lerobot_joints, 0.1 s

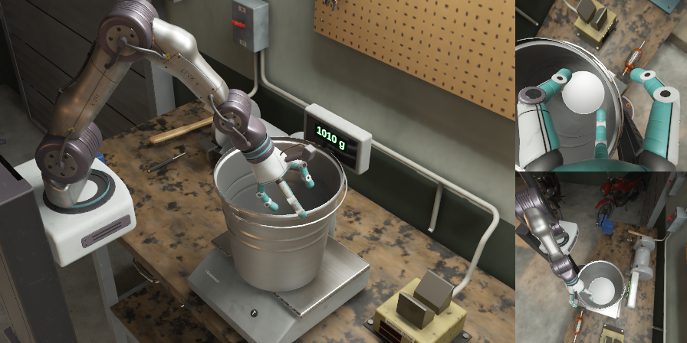R joints 47 25 116 9 129, 357 -318 388, 34 -37 -87, -94 -13 -32, 82, tips 0 -48 123, 42 24 123, -41 24 123. Torso joints 913. Camera -331 -1008 1209, 52 60 -61, 75 -66 -1
{"j1.pos": 47.0, "j2.pos": 24.6, "j3.pos": 116.3, "j4.pos": 9.0, "j5.pos": 129.1, "grip.pos": 69, "thumb_x.pos": 0.0, "thumb_y.pos": -47.8, "thumb_z.pos": 123.1, "index_x.pos": 41.6, "index_y.pos": 24.0, "index_z.pos": 123.5, "middle_x.pos": -41.2, "middle_y.pos": 23.8, "middle_z.pos": 123.3, "t1.pos": 913.4}

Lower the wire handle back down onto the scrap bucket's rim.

{"j1.pos": 46.9, "j2.pos": 20.3, "j3.pos": 114.5, "j4.pos": 14.7, "j5.pos": 129.1, "grip.pos": 73, "thumb_x.pos": 0.0, "thumb_y.pos": -50.0, "thumb_z.pos": 123.3, "index_x.pos": 43.8, "index_y.pos": 25.6, "index_z.pos": 123.6, "middle_x.pos": -43.9, "middle_y.pos": 25.6, "middle_z.pos": 123.5, "t1.pos": 913.4}
